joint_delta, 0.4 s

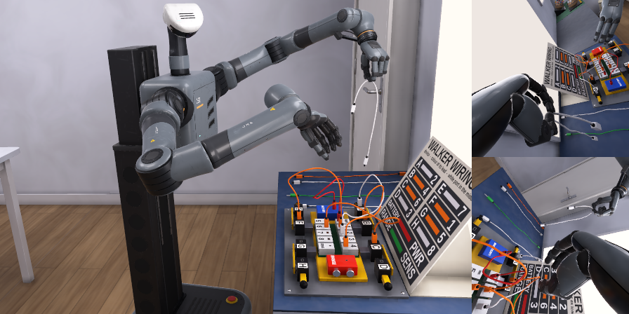R joints 24 69 -9 112 -85 59 122, 535 -175 264, 52 4 -85, 16 98 14, 30, tips 17 23 124, 26 70 125, 6 70 125, -15 70 121. L joints 98 67 -69 78 119 -73 -23, 654 184 400, 1 0 -100, -53 85 0, 0, tips 18 -38 108, 24 -50 109, 6 -45 63, -14 -43 56. Torso joints 558. Base. Camera 609 -1358 623, -26 92 -30, 97 26 -5

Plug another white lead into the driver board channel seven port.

R610503414613383540627501t500500500i500500500m500500500r500499501 L583480511541503468611501t501489494i499510493m500500501r500501501 B500500500
